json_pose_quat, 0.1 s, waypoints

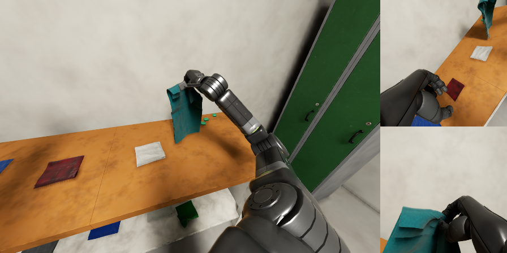R 523 -496 1239, 70 -21 -69, 60 -36 72, 0, tips 18 49 120, 20 62 126, 4 56 124, -13 52 122, -28 54 110. L 559 199 1321, 0 0 -100, -67 74 0, 32, tips 15 -23 124, 21 -70 125, 4 -70 125, -12 -71 122, -27 -73 109. Head -45 33. Camera 66 -65 1432, 58 -59 -56, -70 -71 2
{"right": {"position": [0.523, -0.496, 1.239], "rotation": [0.296, 0.782, 0.483, 0.262], "gripper": 0.000, "thumb": [0.018, 0.049, 0.120], "index": [0.020, 0.062, 0.126], "middle": [0.004, 0.056, 0.124], "ring": [-0.013, 0.052, 0.122], "little": [-0.028, 0.054, 0.110]}, "left": {"position": [0.559, 0.199, 1.321], "rotation": [0.001, -0.358, 0.934, 0.001], "gripper": 0.032, "thumb": [0.015, -0.023, 0.124], "index": [0.021, -0.070, 0.125], "middle": [0.004, -0.070, 0.125], "ring": [-0.012, -0.071, 0.122], "little": [-0.027, -0.073, 0.109]}, "head": [-0.781, 0.573]}

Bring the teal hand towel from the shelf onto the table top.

{"right": {"position": [0.545, -0.481, 1.250], "rotation": [0.281, 0.775, 0.499, 0.267], "thumb": [0.019, 0.066, 0.111], "index": [0.020, 0.041, 0.118], "middle": [0.004, 0.050, 0.121], "ring": [-0.013, 0.053, 0.122], "little": [-0.027, 0.054, 0.110]}, "left": {"position": [0.558, 0.199, 1.322], "rotation": [0.001, -0.357, 0.934, 0.002], "thumb": [0.015, -0.023, 0.125], "index": [0.021, -0.071, 0.125]}}
